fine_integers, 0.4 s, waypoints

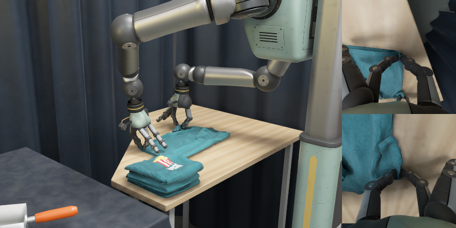R 573 -111 771, 3 1 -100, 98 18 3, 2, tips 0 -12 145, 23 100 131, 0 8 148, -23 98 133. L 529 172 769, -3 -17 -99, 100 0 -3, 2, tips 0 12 145, 23 -102 129, 0 -7 147, -23 -100 131. Base. Camera -550 1260 1353, 62 -73 -29, -76 -65 1
57305,-11109,77117,20021,23991,449,244,0,-1249,14502,2303,10038,13122,0,765,14777,-2303,9793,13324,52889,17208,76931,21446,21503,-2131,158,0,1204,14527,2303,-10235,12920,0,-724,14668,-2303,-10025,13133,0,0,0

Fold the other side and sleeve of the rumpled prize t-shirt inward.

57272,-11107,76704,19666,23599,1369,0,0,857,13428,2303,9838,13321,0,-2498,12724,-2303,9893,13324,52716,17286,76629,21882,21698,-2982,7,0,413,14481,2303,-10178,12982,0,13,14654,-2303,-10296,12906,-1,4,0
